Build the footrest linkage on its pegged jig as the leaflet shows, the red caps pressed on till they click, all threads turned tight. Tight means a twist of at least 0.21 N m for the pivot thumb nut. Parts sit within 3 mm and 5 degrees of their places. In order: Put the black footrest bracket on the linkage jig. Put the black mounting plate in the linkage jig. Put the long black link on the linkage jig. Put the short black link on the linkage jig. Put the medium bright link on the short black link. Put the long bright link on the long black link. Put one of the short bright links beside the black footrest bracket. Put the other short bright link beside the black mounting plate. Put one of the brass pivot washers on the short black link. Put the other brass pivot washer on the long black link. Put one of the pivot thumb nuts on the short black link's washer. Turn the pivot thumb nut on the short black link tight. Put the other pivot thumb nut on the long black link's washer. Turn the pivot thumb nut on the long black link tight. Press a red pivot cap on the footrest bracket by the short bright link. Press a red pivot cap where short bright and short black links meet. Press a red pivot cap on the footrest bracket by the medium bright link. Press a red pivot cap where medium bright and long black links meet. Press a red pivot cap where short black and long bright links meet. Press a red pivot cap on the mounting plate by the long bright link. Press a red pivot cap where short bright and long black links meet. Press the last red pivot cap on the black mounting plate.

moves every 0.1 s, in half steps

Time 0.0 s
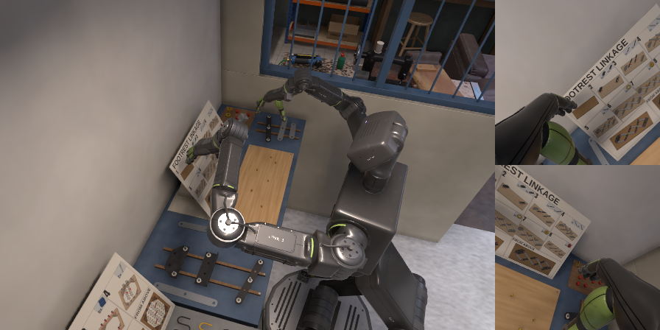C545 R533721549500600500410500544096t515488623i521606624m504606625r487607622l472604602e618714550 L472714468500600500590500457096t515512623i521394624m504394625r487393622l472396602e491688383

R501498496 L501498496
hold
L504500499503500497500
R501496498 L511502506509500493500e499500496
L518504510513500488500e499500496
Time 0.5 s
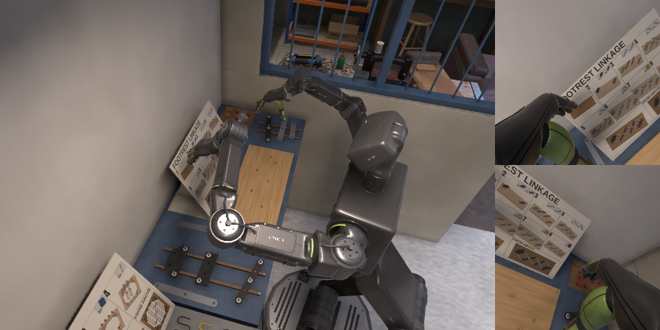C545 R533721549500600500410500544096t515488623i521606624m504606625r487607622l472604602e618714550 L474714469504600504590498457096t515512623i521394624m504394625r487393622l472396602e491688383

L525504513517498483500e499500491
L534506518521496476500e499502491
L541504523526496469500e498502487
L548502525530494462500e498502482
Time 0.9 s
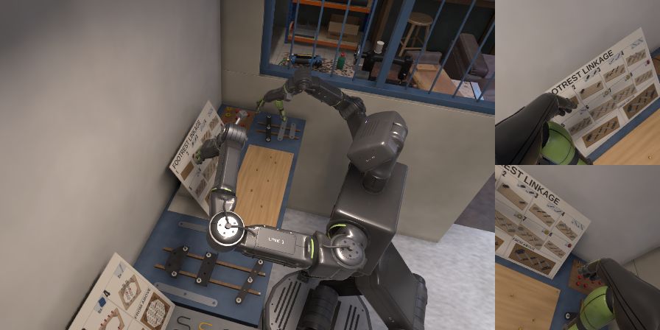C545 R533721549500600500410500544096t515488623i521606624m504606625r487607622l472604602e617714550 L482715475523595521590488458096t515512623i521394624m504394625r487393622l472396602e490688380

L555496526533490454500e498502482
L558488527534488444500e498502480
L563478526537484437500e498504476
L562466524537478430500e498506476
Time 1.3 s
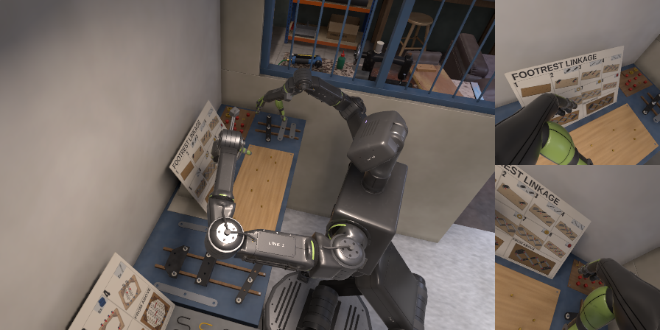C545 R533721549500600500410500544096t515488623i521606624m504606625r487607622l472604602e618714550 L496712482555569547583461461096t515512623i521394624m504394625r487393622l472396602e490688376

L560454523536474422500e499506474
L550442520535472413500e499506472
L538430513534468404500e500504470
L523422508532464397500e501506468
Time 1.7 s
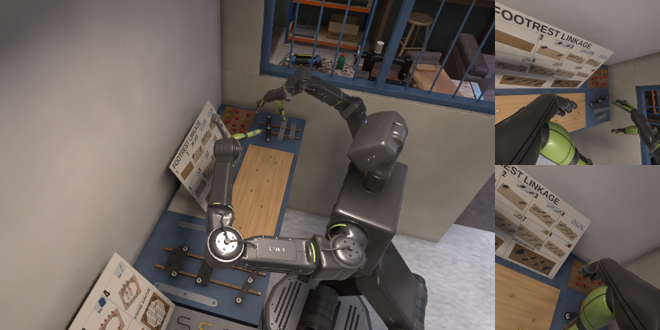C545 R533721549500600500410500544096t515488623i521606624m504606625r487607622l472604602e618714550 L506697487568511572552423462096t515512623i521394624m504394625r487393622l472396602e490689369

L501416503528460389500e501506466
L478416496524460383500e502508465
L457422489522460378500e503506467
L436436482521460374500e504508465
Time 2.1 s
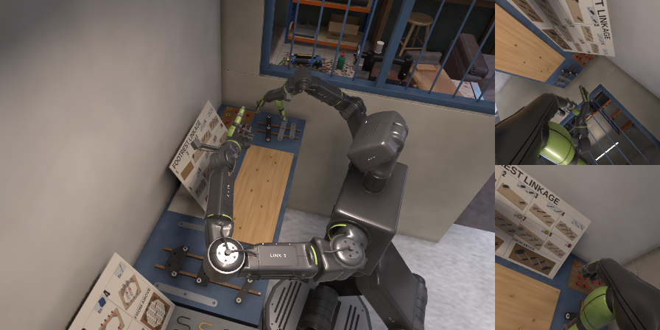C545 R533721549500600500410500544096t515488623i521606624m504606625r487607622l472604602e618714550 L499677487525452584488412453096t515512623i521394624m504394625r487393622l472396602e490690362

L418452473520458369500
L404474464519458369500
L399496456517460366500
L399520450519460367500
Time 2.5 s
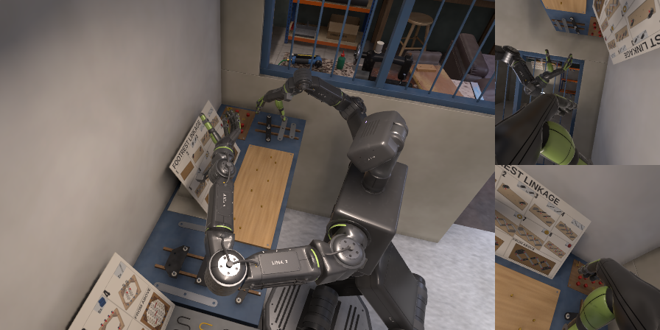C545 R533721549500600500410500544096t515488623i521606624m504606625r487607622l472604602e618713550 L475674480448455573438461432096t515512623i521394624m504394625r487393622l472396602e492691354

L405544443520458371500
L416564437519456373500
L429580431520454378500
L447592428517452385500e509502474
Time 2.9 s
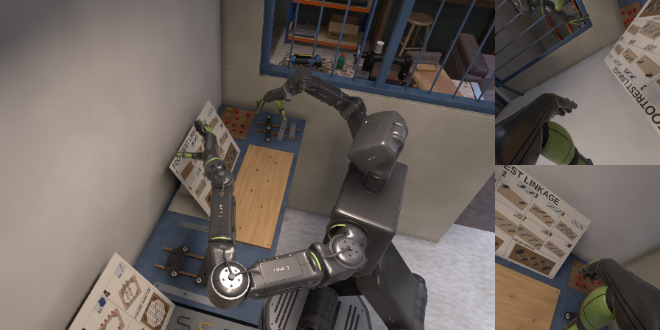C545 R533721549500600500410500544096t515488623i521606624m504606625r487607622l472604602e618713550 L456691465413517545459526412096t515512623i521394624m504394625r487393622l472396602e493693347

L464600426517452391500e510500472
L480598423517450398500e510500476
L497598425512448407500e509502475
L511592426508448416500e509500482
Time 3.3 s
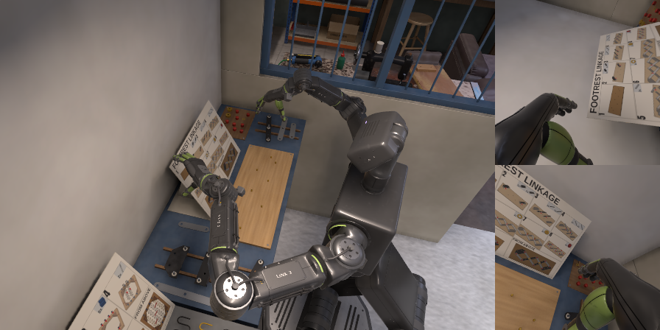C545 R533721549500600500410500544096t515488623i521606624m504606625r487607622l472604602e618714550 L453715448434573521521544413096t515512623i521394624m504394625r487393622l472396602e495694342

L523582430506450424500e508498484
L530576434503454431500e508502484
L534564440502456441500e507500487
L536556445499460449500
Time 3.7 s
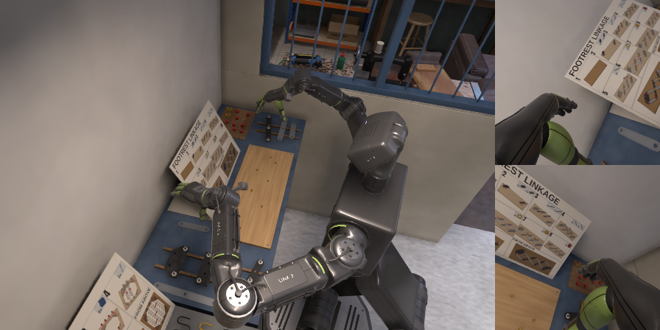C545 R533721549500600500410500544096t515488623i521606624m504606625r487607622l472604602e617714550 L461733434472596507567524429096t515512623i521394624m504394625r487393622l472396602e497694337

L536544451498466457500
L532536456496470465500
L527526465495476473500
L522518474497482480500
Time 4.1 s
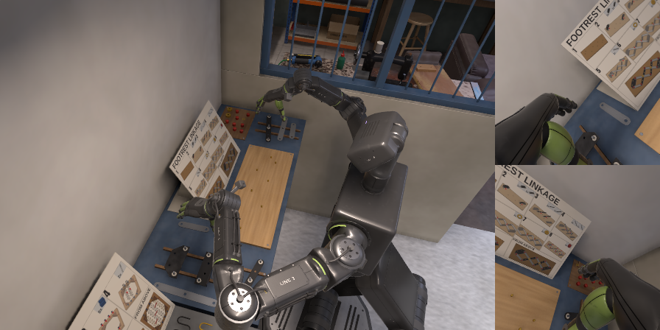C545 R533721549500600500410500544096t515488623i521606624m504606625r487607622l472604602e617714550 L468740426496600501583504445096t515512623i521394624m504394625r487393622l472396602e498695335

L517512483498488487500
L510504491498494493500
L503500497
hold
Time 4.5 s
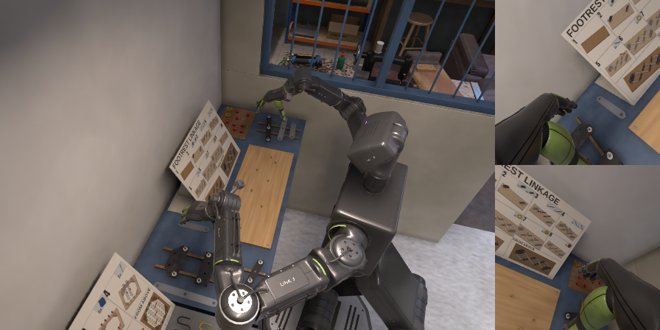C545 R533721549500600500410500544096t515488623i521606624m504606625r487607622l472604602e617714550 L470742424500600500586500448096t515512623i521394624m504394625r487393622l472396602e499695334

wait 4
L503496497
hold
hold
hold
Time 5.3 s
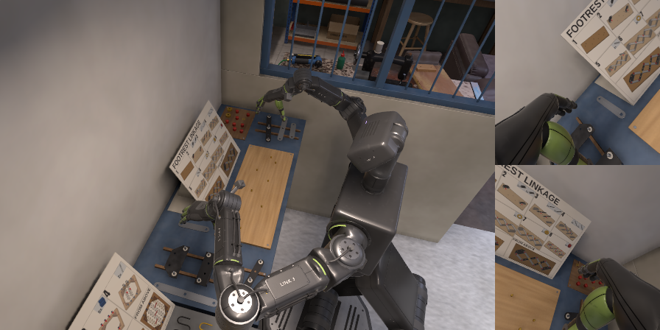C545 R533721549500600500410500544096t515488623i521606624m504606625r487607622l472604602e617714550 L470741424500600500586500448096t515512623i521394624m504394625r487393622l472396602e499695334

B500500503
B499498514
B497495532
B495492549
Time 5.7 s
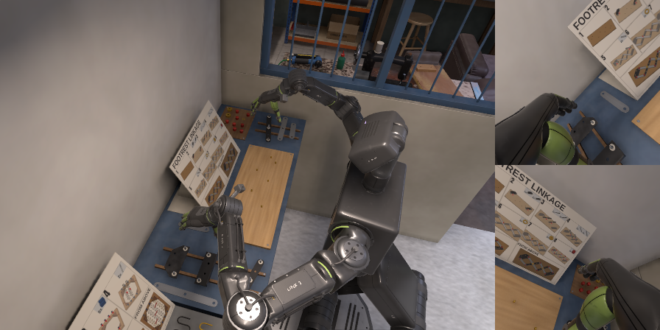C545 R525721545500600500407500538096t515488623i521606624m504606625r487607622l472604602e612714552 L471742416500600500589500454096t515512623i521394624m504394625r487393622l472396602e503695331

B494490559
B494489562
B494490558
B495493547
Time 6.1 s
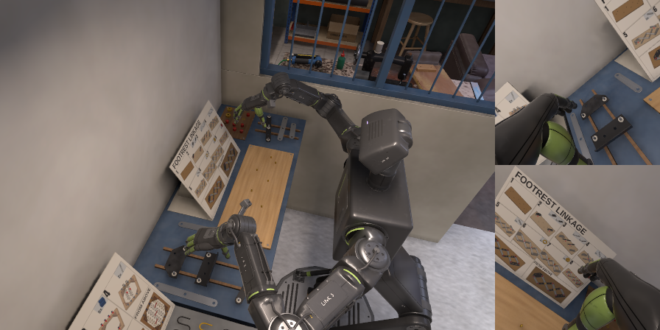C545 R509721533500600500402500521096t515488623i521606624m504606625r487607622l472604602e593714555 L478741397500600500595500470096t515512623i521394624m504394625r487393622l472396602e524695318

B497496531
hold
hold
hold
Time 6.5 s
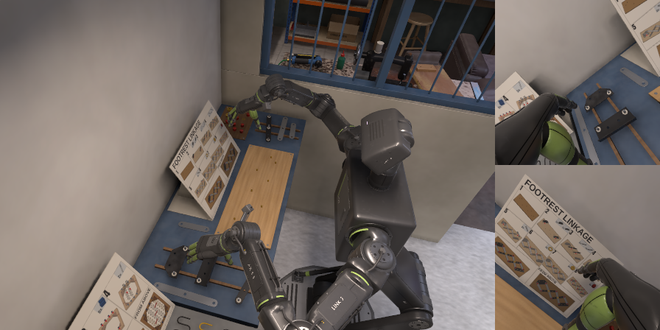C545 R505721530500600500402500517096t515488623i521606624m504606625r487607622l472604602e586714555 L479742393500600500596500473096t515512623i521394624m504394625r487393622l472396602e531695314

hold
hold
hold
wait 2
R501498496
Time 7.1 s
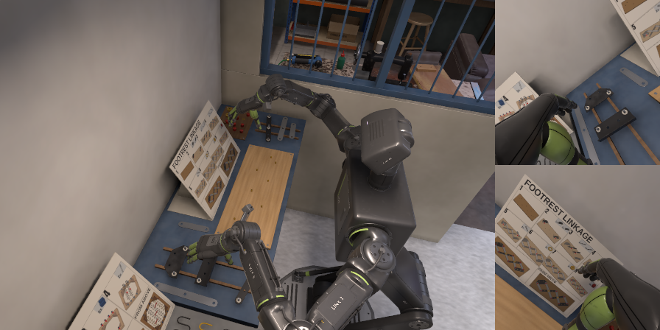C545 R505721530500600500402500517096t515488623i521606624m504606625r487607622l472604602e587714555 L479741393500600500596500473096t515512623i521394624m504394625r487393622l472396602e531695314

R499500491496500501500
R496500482489500500500
R491502471481502500500
R485504459475502500500e483508494
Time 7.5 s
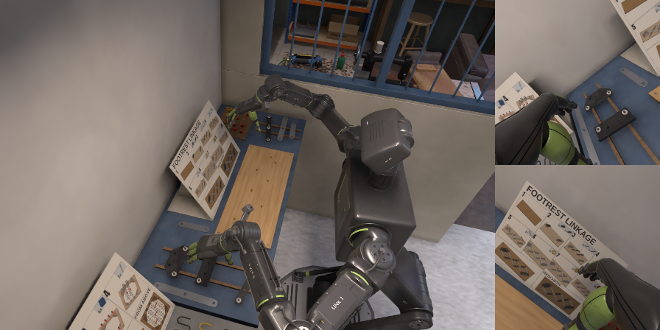C545 R504722526500600492402501518096t515488623i521606624m504606625r487607622l472604602e585715554 L479741393500600500596500473096t515512623i521394624m504394625r487393622l472396602e531695314

R481504445468502499500e481504493
R477500433460502499500e479506493
R475496419453502496500e474508491
R475490409447504494500e467512486
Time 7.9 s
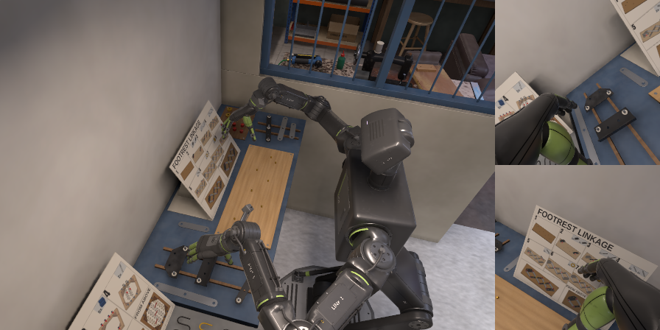C545 R499722511501593464402508518096t515488623i521606624m504606625r487607622l472604602e580716552 L479742393500600500596500473096t515512623i521394624m504394625r487393622l472396602e531695314

R474482398441506492500e467510486
R475474391436508488500e464510483
R477464386430508482500e462508482
R478454382424508475500e459508479
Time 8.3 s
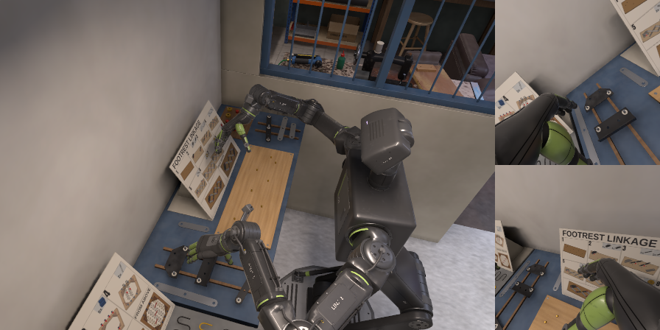C545 R493716487505567426404525515096t515488623i521606624m504606625r487607622l472604602e572718549 L479741393500600500596500473096t515512623i521394624m504394625r487393622l472396602e531695314

R480446383421510466500e452512473
R480436387418510456500e453510471
R478430393415508447500e452506468
R476424400414508438500e449508463
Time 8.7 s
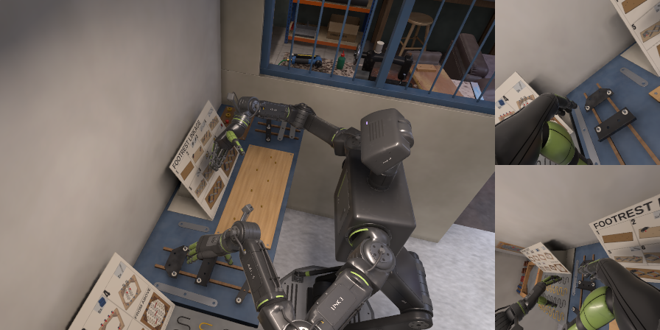C545 R488701461511509401418557496096t515488623i521606624m504606625r487607622l472604602e562720543 L479741393500600500596500473096t515512623i521394624m504394625r487393622l472396602e531695314

R470424409415508428500e450506461
R463426417415504417500e449504457
R456432425417502409500e449502452
R448446431420500402500e451500451
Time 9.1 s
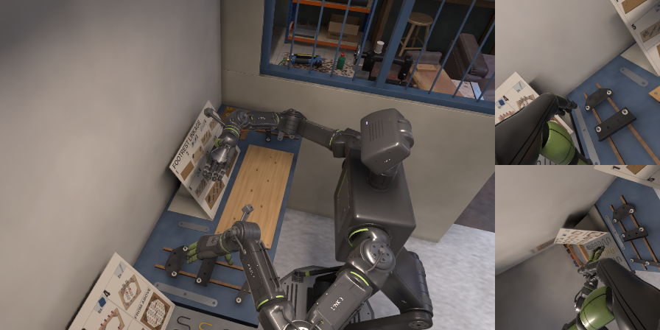C545 R479683444493446416460578452096t515488623i521606624m504606625r487607622l472604602e551720533 L479741393500600500596500473096t515512623i521394624m504394625r487393622l472396602e531695314

R440460435423496394500e451498447
R436476435426492389500e452496443
R435494433428492386500e457494442
R435508431431494383500
